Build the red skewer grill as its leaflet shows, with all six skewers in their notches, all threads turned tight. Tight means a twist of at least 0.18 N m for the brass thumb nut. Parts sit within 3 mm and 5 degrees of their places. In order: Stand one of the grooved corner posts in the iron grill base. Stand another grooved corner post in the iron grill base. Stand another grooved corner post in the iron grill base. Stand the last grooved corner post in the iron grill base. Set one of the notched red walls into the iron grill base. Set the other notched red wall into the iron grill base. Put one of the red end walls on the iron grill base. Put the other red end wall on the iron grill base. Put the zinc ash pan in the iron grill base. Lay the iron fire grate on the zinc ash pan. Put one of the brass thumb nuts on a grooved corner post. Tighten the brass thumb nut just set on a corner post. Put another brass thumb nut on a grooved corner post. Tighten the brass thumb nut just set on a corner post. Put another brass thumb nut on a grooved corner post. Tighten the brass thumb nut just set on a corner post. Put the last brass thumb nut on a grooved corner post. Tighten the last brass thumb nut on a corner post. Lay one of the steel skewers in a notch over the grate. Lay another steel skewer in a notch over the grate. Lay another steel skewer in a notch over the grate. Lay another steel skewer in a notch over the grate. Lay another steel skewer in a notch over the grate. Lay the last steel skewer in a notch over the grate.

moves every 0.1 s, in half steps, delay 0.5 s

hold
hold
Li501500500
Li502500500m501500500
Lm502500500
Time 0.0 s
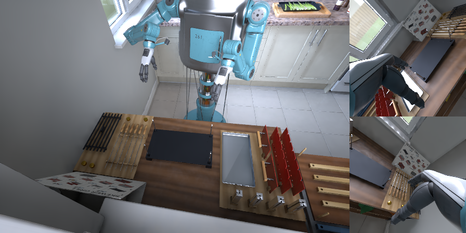C550 R454644450500600500456500410096t515488623i521606624m504606625e422623526 L543657420500600500544500590096t515512623i524395624m506394625e592663468

Li502500500
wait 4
B500502495
B501507483
B501513468
B502519453
B503524442
B503527435
B503527432
B503526434
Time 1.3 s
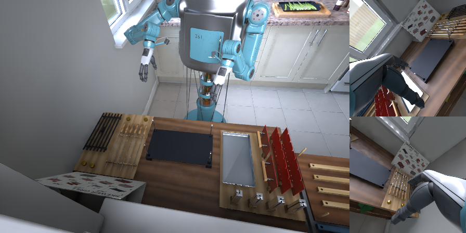C550 R453644451500600500454500411096t515488623i521606624m504606625e423623528 L542657419500600500546500589096t515512623i524395624m506394625e591663466

B503524441
B503520452
B502514465
B501508480
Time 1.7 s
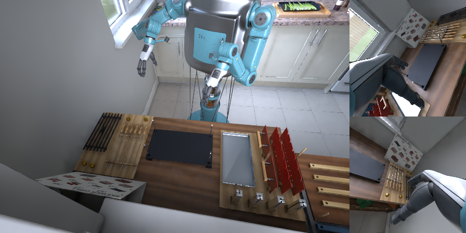C550 R451644462500600500440500420096t515488623i521606624m504606625e434623543 L533657416500600500560500580096t515512623i524395624m506394625e590663454

hold
hold
hold
hold
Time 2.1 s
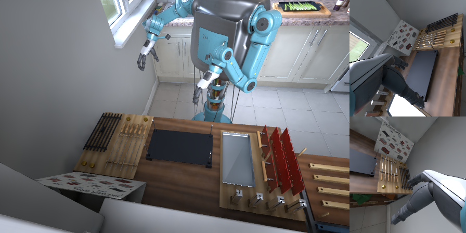C550 R450644474500600500428500431096t515488623i521606624m504606625e449623557 L524657414500600500573500569096t515512623i524395624m506394625e585663441

hold
R500504500 L500504500
R500516500e505530494 L500516500e498516504
R500534500e507556491 L500534500e493536505
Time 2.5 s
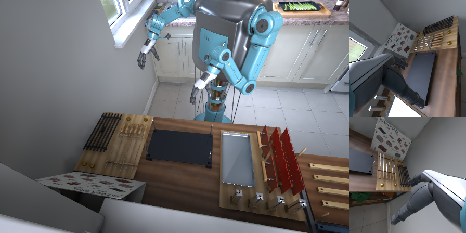C550 R451644477500600500424500435096t515488623i521606624m504606625e452623559 L520657414500600500576500565096t515512623i524395624m506394625e584663439

R500550500e507572489 L500548500e495548508
R498554498e507572493 L498554498e501550508
R500554500e507568493 L500554500e501548508
R500548500e505564492 L500548500e497548508
R500540500e503562488 L500540500e491546505
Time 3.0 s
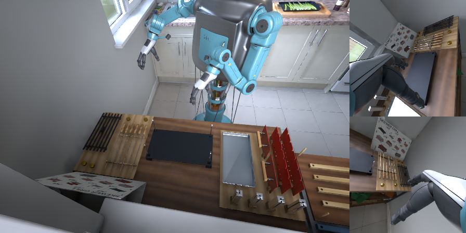C550 R450645477500600500424500435096t515488623i521606624m504606625e452625559 L521658414500600500576500565096t515512623i524395624m506394625e585664439

R500528500e500556482 L500528500e482542498
Re500538484 Le484526498
hold
hold
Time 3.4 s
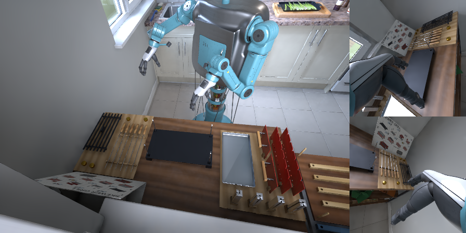C550 R450656477500600500424500435096t515488623i521606624m504606625e453640558 L520669414500600500576500565096t515512623i524395624m506394625e585675441

hold
hold
hold
hold
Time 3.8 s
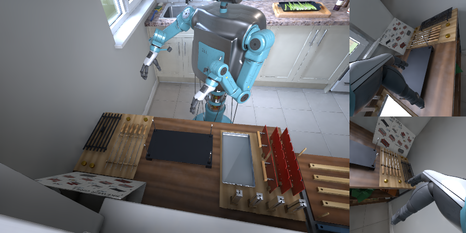C550 R450663477500600500424500435096t515488623i521606624m504606625e454651555 L520675414500600500576500565096t515512623i524395624m506394625e582683442

hold
hold
R493504513500496500500 L507502489500498500500t500495501i500508501m500506500e512500483
R483510528500492500500 L517502474500496500500t500490501i500514501m500511500e526498463
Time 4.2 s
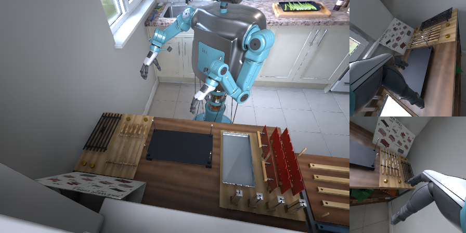C550 R450662477500600500424500435096t515488623i521606624m504606625e454651554 L520675414500600500576500565096t515512623i524395624m506394625e582683442

R473518549500486500500 L529502455500492500500t500489501i500514500m500512500e542494446
R461524566500480500500 L539504438500490500500t500487500i500511500m500512500e557488436
R451528583500476500500 L548506423500488500500t500488500i500512500m500512500e565486439
R448530589500474500500 L553506415500486500500t500488500i500513500m500512500e559488460
R458524574500478500500 L546504428500488500500t500487500i500512500m500512500
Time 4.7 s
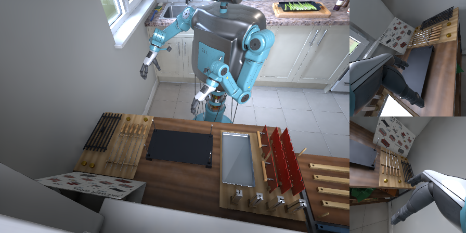C550 R450663478500600500425500434096t515488623i521606624m504606625e454651556 L521675413500600500576500565096t515511623i524397625m506395625e583683440

R468516553500482500500 L536504445500490500500t500489500i500505500m500512500
R474514539500486500500e528490535 L529504453500492500500t500491500i500504500m500505500
R473514543500486500500e546558523 L529504453498492500500t500498500m500505500
R465522561500484498500e554564524 L539504440498490500500t500498500
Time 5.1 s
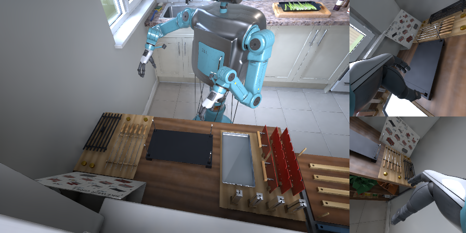C550 R441668494500600500436500423096t515488623i521606624m504606625e458642580 L530676398500600500570500571064t515494624i524416625m506413625e593681428

R460524570500482500500e548536523 L551504421500486500500t500497500i500502500m500503500
R466520559500484500500 L558506410500484498500t500499500i500501500m500501500
R476512540502488502500 L558508408498484498500t500499500
R488506521 L558506410498484500500
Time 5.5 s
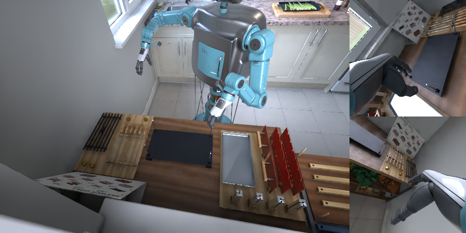C550 R434672505500600500447500415096t515488623i521606624m504606625e464626595 L537677386500600501565500576042t515481624i524425625m506424625e600679425

R495502508502498500500 L558506410500484500500
L558506408498484500500
L556506407498484500500
L556506409498486500500
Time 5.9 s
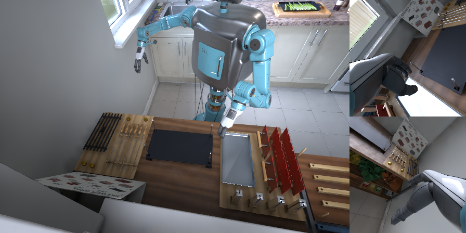C550 R428676517501600499456500410096t515488623i521606624m504606625e474636600 L546678372500600501558499581037t515480624i524427625m506427625e605677421

L558506410498486500500
L558506410498484500500
L556506409498484500500
L556506409498484500500
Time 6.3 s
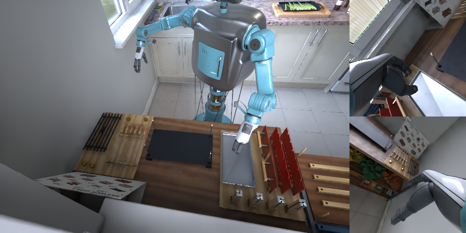C550 R426676520500600500459500409096t515488623i521606624m504606625e475637600 L560680350500600500547500588038t515480624i524427625m506427625e609674415

L558506410498484500500
L558508408498484498500
L556510409498484498500
L551516419498486500500
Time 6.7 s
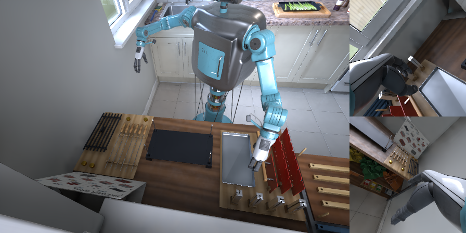C550 R426676520500600500459500409096t515488623i521606624m504606625e475637600 L570681333500600501539500592038t515480624i524427625m506427625e611668408

L544522430498486500500
L529526453498488498500
L515526475498492498500
L505518490
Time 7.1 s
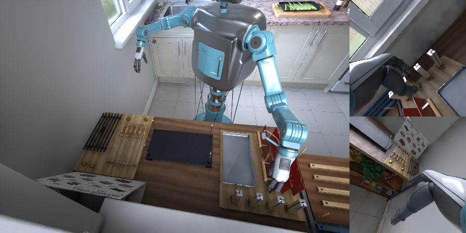C550 R426676520500600500459500409096t515488623i521606624m504606625e475637600 L584682311500600501526499596038t515480624i524427625m506427625e611660399

hold
hold
hold
hold
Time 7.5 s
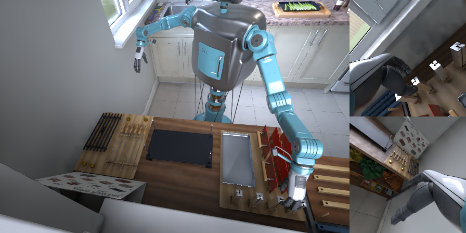C550 R426676520500600500459500409096t515488623i521606624m504606625e475637600 L592686299500600501518499598038t515480624i524427625m506427625e608652391

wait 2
L498510502
L496520502
L496532502
L498538500t500497500i500503500m500503500
L498536500t500495500i500505500m500505500
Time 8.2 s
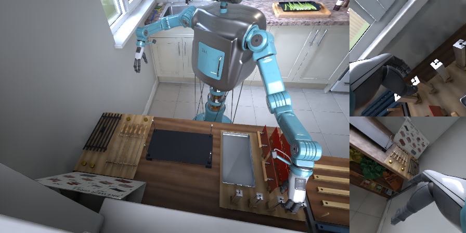C550 R426676520500600500459500409096t515488623i521606624m504606625e475637600 L592689297500600500517500599038t515480624i524427625m506427625e608652391

L500526500i500505500
L500514502t500495500i500505500m501505500
Lt500495500i500505500m501505500
L500500500i500505500m500505500
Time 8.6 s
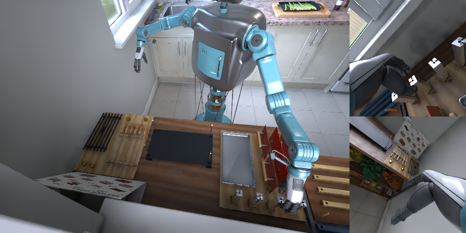C550 R426676520500600500459500409096t515488623i521606624m504606625e475637600 L592691298500600500517500599038t515480624i524427625m506427625e607653392

Lt500495500i500505500m500505500
Lt500497499i500501499m500502499
Lt500490497i499504498m500504498
Lt501483495i499507498m499507497
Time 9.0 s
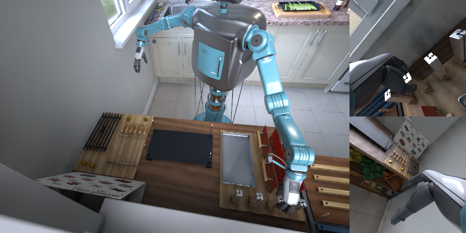C550 R426676520500600500459500409096t515488623i521606624m504606625e475637600 L592698298500600500517500599027t515475625i524433625m506432625e607654392

Lt501482494i498509497m499508496
Lt501482495m499509497
hold
Li499509498m500509497
hold
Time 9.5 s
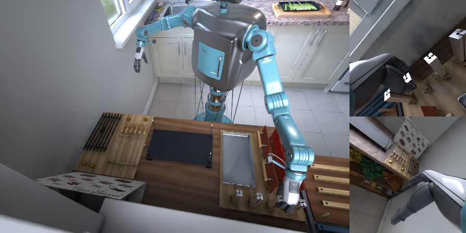C550 R426676520500600500459500409096t515488623i521606624m504606625e475637600 L591698298500600500517500599021t516472624i524436625m507436625e607654392

Le524490499
Le541480496
R502500500 Le543474494
Le539472494
Le537468492
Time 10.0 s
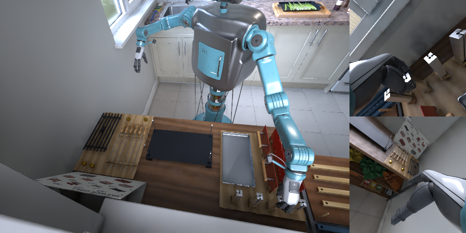C550 R426676520500600500459500409096t515488623i521606624m504606625e475637600 L591698298500600500517500599019t515470624i523437625m506437625e607654392

Le533468491
Le527466491
Le523464490
Le519464490
